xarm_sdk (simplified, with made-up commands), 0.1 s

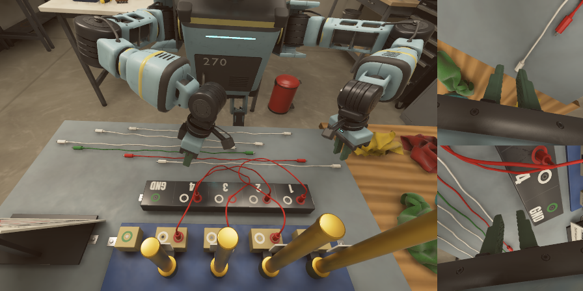R 529 -117 123, 7 -27 -96, 97 -21 13, 20. L 483 363 121, 10 25 -96, -96 -23 -16, 20. Base. Camera 869 -48 593, -64 3 -76, -1 100 5
right.set_servo_cartesian([528.6, -116.7, 123.3, 172.4, 14.1, 75.7])
right.set_gripper_position(157)
left.set_servo_cartesian([483.0, 362.6, 120.5, -170.9, 12.5, -74.3])
left.set_gripper_position(157)
base.move(0.0, 0.0, 0.0)

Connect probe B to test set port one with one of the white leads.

right.set_servo_cartesian([500.5, -157.6, 102.3, 174.9, 25.5, 80.9])
left.set_servo_cartesian([470.5, 379.4, 100.7, -173.4, 23.1, -78.9])
left.set_gripper_position(153)
